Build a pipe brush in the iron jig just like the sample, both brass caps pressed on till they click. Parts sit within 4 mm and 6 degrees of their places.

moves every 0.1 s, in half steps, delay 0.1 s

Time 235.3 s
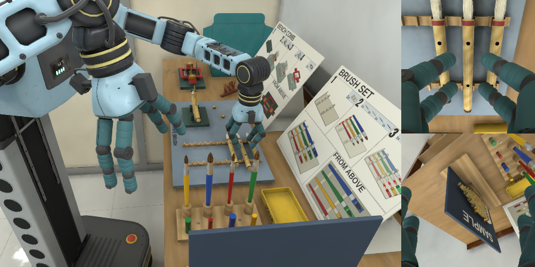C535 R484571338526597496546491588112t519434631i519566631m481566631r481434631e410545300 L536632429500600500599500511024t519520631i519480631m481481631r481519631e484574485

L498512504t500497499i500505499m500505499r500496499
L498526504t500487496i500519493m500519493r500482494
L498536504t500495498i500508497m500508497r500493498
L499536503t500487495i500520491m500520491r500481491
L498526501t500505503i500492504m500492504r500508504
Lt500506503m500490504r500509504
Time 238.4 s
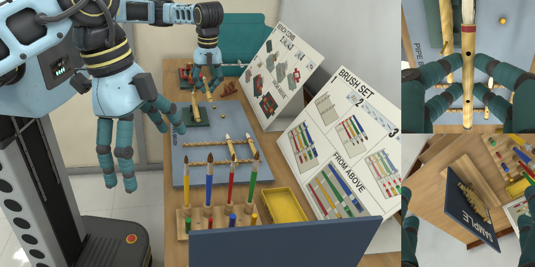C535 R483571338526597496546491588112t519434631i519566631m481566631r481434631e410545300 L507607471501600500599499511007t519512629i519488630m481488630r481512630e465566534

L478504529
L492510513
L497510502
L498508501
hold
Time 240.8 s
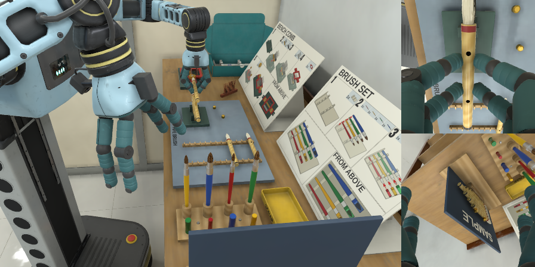C535 R484571339526597496546491588112t519434631i519566631m481566631r481434631e410545300 L499613480500600500599500511007t519512629i519488630m481488630r481512630e455564542

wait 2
L498518501
L498538501
L498554501
L498554501m500523487r500477487
L498540501
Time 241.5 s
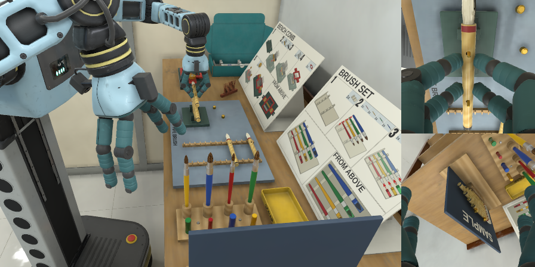C535 R484571338526597496546491588112t519434631i519566631m481566631r481434631e410545300 L499618479500600500599500511007t519512629i519488630m481488630r481512630e455566542

hold
hold
hold
hold
Lt500494498i500512495m500512495r500488495
Lt500501500i500499500m500501500r500500501
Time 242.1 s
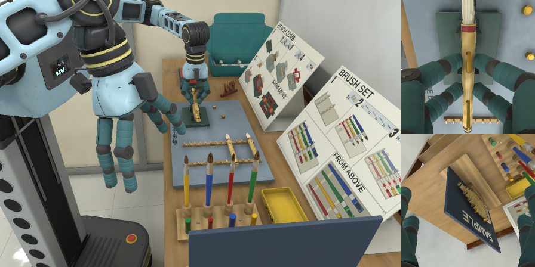C535 R484571338526597496546491588112t519434631i519566631m481566631r481434631e410545300 L499624480500600500599500511007t519512629i519488630m481488630r481512630e454567542

Lt500502500i500498500m500498500r500502500
Lt500504500i500496500m500496500r500504500
hold
hold
Lt500502500i500497500m500497500r500503500
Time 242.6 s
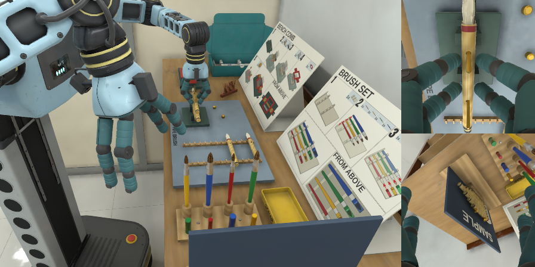C535 R484571338526597496546491588112t519434631i519566631m481566631r481434631e410545300 L499624480500600500599500511015t519516630i519485630m481485630r481515630e454567542

Lt500502501i500497501m500497501
L497490499t500502501i500497501m500497501r500503501
L497474499t500502501
L500462481i500498500m500498500e518490491
L503458450500498500500r500501500
L508464418
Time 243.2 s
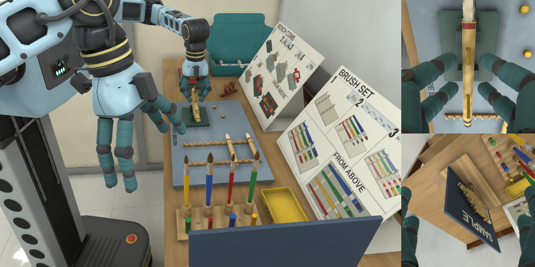C535 R484571339526597496546491588112t519434631i519566631m481566631r481434631e410545300 L499620479500600500599500511022t519519631i519481631m481481631r481519631e455566541

L512476394
L520490384
L532504385
L549518393
L563530403
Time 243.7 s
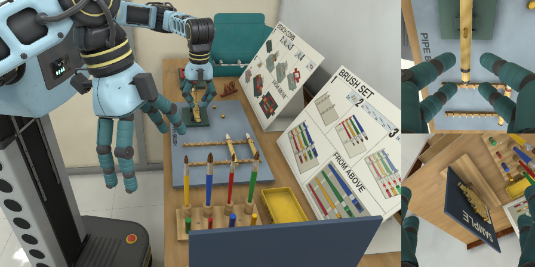C535 R484571338526597496546491588112t519434631i519566631m481566631r481434631e410545300 L503616458500600501599500512023t519519631i519480631m481480631r481520631e470571527

L573538411
L578540415
L578544418
L574546420498502497500
L565546431
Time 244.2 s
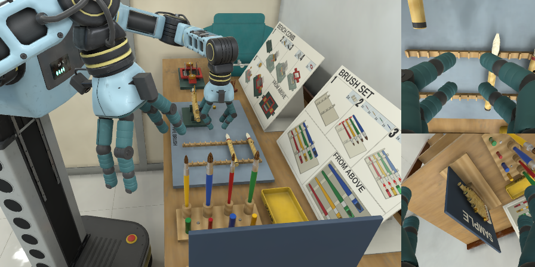C535 R484571338526597496546491588112t519434631i519566631m481566631r481434631e410545300 L518624439499600501599501512023t519519631i519480631m481480631r481520631e481575505

L551540447
L534530468
hold
hold
hold
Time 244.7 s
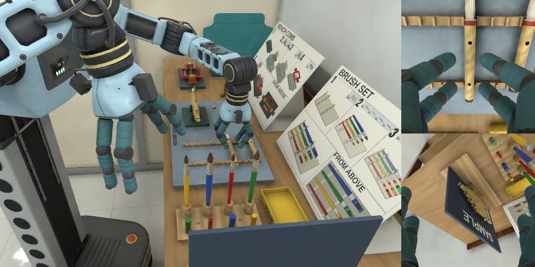C535 R484571338526597496546491588112t519434631i519566631m481566631r481434631e410545300 L528631428500600500599500511023t519519631i519480631m481480631r481520631e483576490

hold
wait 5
L499500503
hold
hold
hold
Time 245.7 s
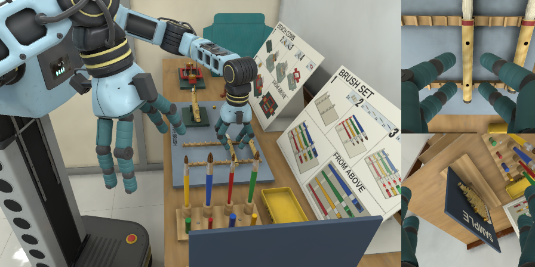C535 R484571338526597496546491588112t519434631i519566631m481566631r481434631e410545300 L528632428500600500599500511023t519519631i519480631m481480631r481520631e483576490

L498512504t500497499i500504499m500505499r500496499
L498526504t500488496i500518493m500519493r500481493
L498536504t500496499i500506498m500507498r500493498
L497538502t500488495i500519492m500518492r500481492
L497528502t500505503i500493504m500492504r500508504
Lt500506503
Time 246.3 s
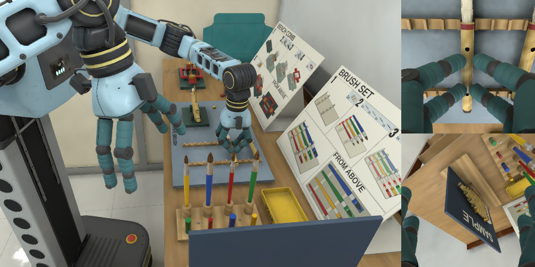C535 R484571338526597496546491588112t519434631i519566631m481566631r481434631e410545300 L528637428500600500599500511003t519511628i519492627m481493627r481507627e483578490

Lt500509504i500488505m500488505r500512505
Lt500504501i500491503m500492503r500509503
Lt500501500i500497501m500497501r500503501
Lt500499500i500501500m500501500r500499500
Lm500502499r500498499
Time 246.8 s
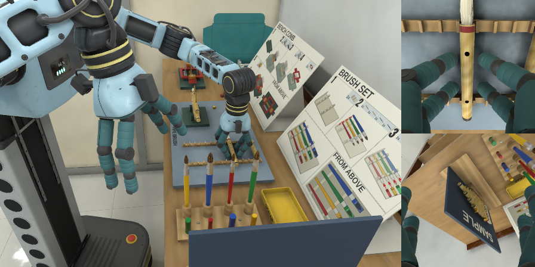C535 R484571338526597496546491588112t519434631i519566631m481566631r481434631e410545300 L528639428500600500599500511020t519518631i519481632m481481632r481519632e482579490

hold
L498498501
hold
hold
hold
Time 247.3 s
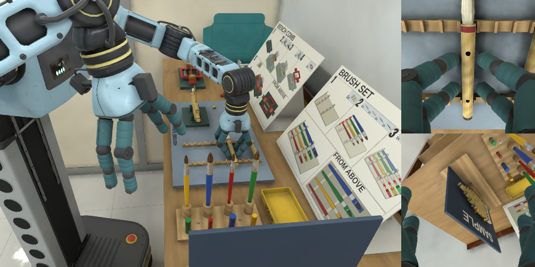C535 R484571338526597496546491588112t519434631i519566631m481566631r481434631e410545300 L528639428500600500599500511017t519517631i519483632m481484631r481517631e482579490

Lt500496500i500504500m500503500r500496500
Lt500493498i500511496m500510497r500491497
Lt500497500i500503500m500503500r500497500
hold
L497494502
L498478504
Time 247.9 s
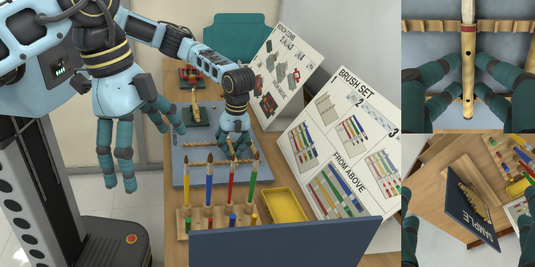C535 R484571338526597496546491588112t519434631i519566631m481566631r481434631e410545300 L528639428500600500599500511011t519514632i519486631m481486631r481514631e482579490

L496456508t500499499i500501499
L484434530r500498500
L470420556e499472568
L455420585m500502500e489472596
L447426602i500502500
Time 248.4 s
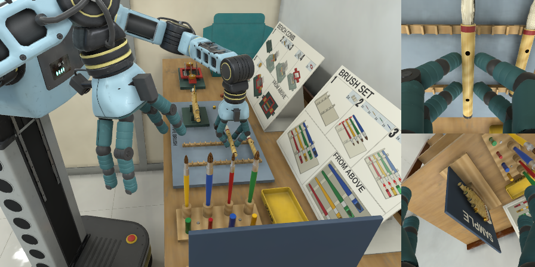C535 R484571338526597497546491588112t519434631i519566631m481566631r481434631e410545300 L526629432501600500599499511011t519513631i519486631m481486631r481514631e483576496

L441432611
L441434613m500502499
L439434612t500499500i500502499
L439436612r500498499
L439444614t500498500i500502499m500502499
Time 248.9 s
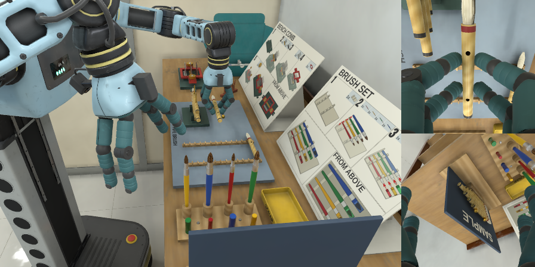C535 R484571338526597496546491588112t519434631i519566631m481566631r481434631e410545300 L515614453502600499599498511011t519514631i519486631m481487631r481514632e475570519

L439454614
L446470600
L458484578
L473498546501500502500
L487506523i500503499
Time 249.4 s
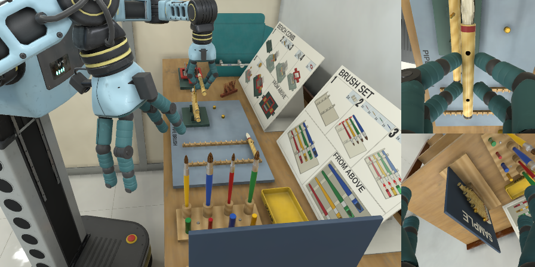C535 R483571339526597496546491588112t519434631i519566631m481566631r481434631e410545300 L504606475501600499599499511011t519513631i519486631m481487631r481513631e461564537

L496510508t500498499
L497510502r500497499
L498506501
Lt500499499
Lm500503499
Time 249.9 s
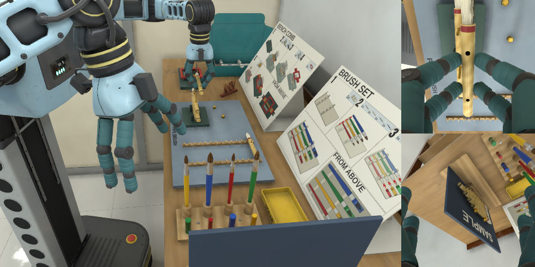C535 R484571338526597496546491588112t519434631i519566631m481566631r481434631e410545300 L503607478501600500599499511010t519513631i519486631m481487631r481513631e458564540

hold
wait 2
L497500499
L499502498
Lt500498500
hold
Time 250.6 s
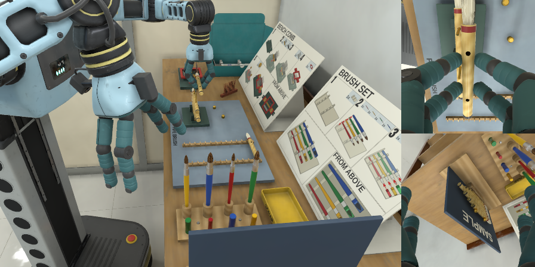C535 R484571338526597496546491588112t519434631i519566631m481566631r481434631e410545300 L503608477501600500599499511010t519513631i519487631m481487631r481513631e459564539

hold
Li500504500
hold
hold
Li500503499
